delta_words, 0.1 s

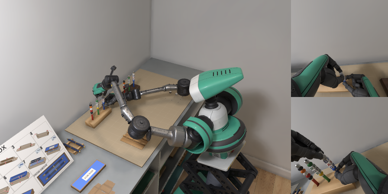R -262 1015 1317, -71 36 -60, -65 -1 76, 0, tips 16 36 124, 17 55 125, 7 45 63, -10 43 56, -22 42 51. L -266 922 1308, 9 92 38, 98 -2 -19, 0, tips 15 -35 124, 16 -57 125, 7 -44 70, -10 -40 62, -21 -39 55. Base. Camera 1092, 0 58 81, 100 -1 0

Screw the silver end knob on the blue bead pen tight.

R down 1t503517494i502485494m500500500r500500500l500500500 L left 2 up 2 tipaway 1 cw 21 close 1t501489497i502510497m500500497r500500497l501500499 B500500500
